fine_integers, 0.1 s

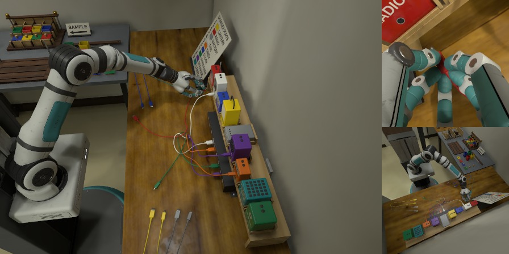R 672 434 54, 79 -1 -62, -62 0 -79, 14, tips 0 -23 146, 12 -5 146, 7 8 147, -7 8 147, -12 -4 147. Base. Camera 509 -465 906, 8 62 -78, 99 -12 1
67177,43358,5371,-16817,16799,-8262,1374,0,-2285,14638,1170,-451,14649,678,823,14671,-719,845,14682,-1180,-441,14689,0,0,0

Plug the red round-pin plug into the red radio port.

68685,43413,5412,-16809,16771,-8248,0,0,-2057,14532,776,-248,14474,270,414,14403,-312,438,14411,-668,-226,14441,0,11,0
